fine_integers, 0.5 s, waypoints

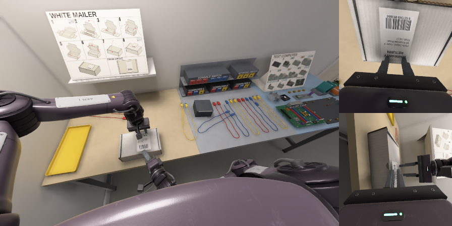R 354 67 88, 89 40 -23, 26 -1 97, 6. L 488 70 84, 10 0 -99, 2 100 0, 34. Base. Camera 127 -16 687, 61 -14 -78, -22 -98 0
35449,6690,8825,12232,16814,14256,628,48762,6996,8447,369,30409,-18,3429,0,0,0

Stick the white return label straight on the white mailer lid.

34280,6411,5593,12233,16795,14278,814,47242,7062,7857,366,30372,-24,3429,1,4,3
